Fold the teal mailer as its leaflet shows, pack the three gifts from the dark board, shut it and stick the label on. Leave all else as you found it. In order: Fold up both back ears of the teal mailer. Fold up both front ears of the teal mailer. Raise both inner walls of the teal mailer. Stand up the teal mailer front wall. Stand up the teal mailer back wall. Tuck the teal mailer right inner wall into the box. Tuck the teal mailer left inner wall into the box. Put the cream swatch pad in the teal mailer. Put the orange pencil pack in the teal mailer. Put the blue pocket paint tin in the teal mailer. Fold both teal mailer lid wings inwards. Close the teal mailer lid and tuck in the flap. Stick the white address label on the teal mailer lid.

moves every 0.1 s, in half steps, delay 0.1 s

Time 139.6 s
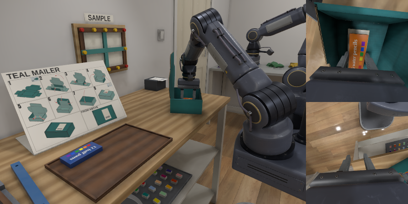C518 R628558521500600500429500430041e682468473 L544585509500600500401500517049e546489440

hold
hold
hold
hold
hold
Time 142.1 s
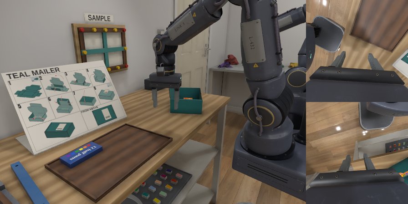C518 R628558520500600500429500430041e682468473 L506563430500600501406500533071e553468378

L380500432498514502500
L377500427498516502500
L379500429500516500500
L379502427500516500500
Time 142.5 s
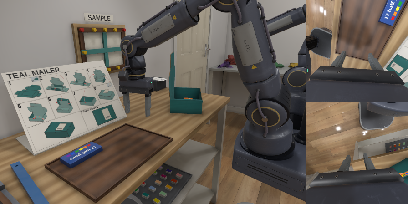C518 R628558520500600500429500430041e682468473 L481563415501600500410501543071e545471381

L379508427500514502500
L382514432500514502500
L390520437500514502500
L388526434500514502500
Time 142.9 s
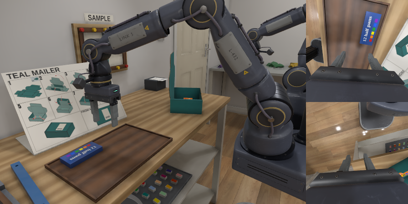C518 R628558520500600500429500430041e682468473 L455565400501600500415501552071e529480384

L403524444500512502500
L449514471
L487502493
L502496502
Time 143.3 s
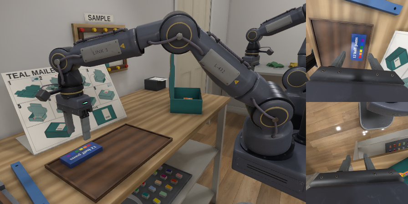C518 R628558520500600500429500430041e682468473 L439570391501600500418501558071e515494384

hold
hold
hold
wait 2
L504496500
